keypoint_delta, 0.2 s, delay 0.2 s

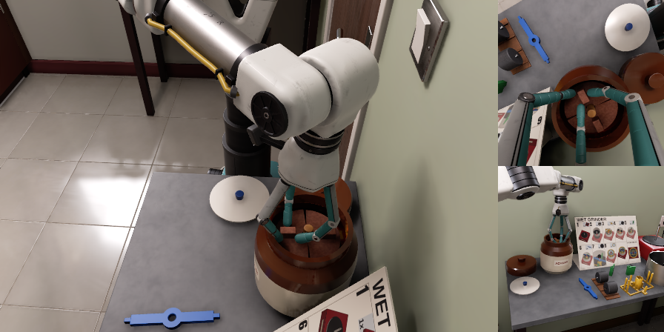R 56 537 374, -11 99 1, 85 9 52, 25, tips 0 -18 199, 17 10 199, -16 9 199. Camera 703, -1 72 70, 100 2 0

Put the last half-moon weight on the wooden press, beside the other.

R479450542503502486506501512t500493500i504502500m495503500
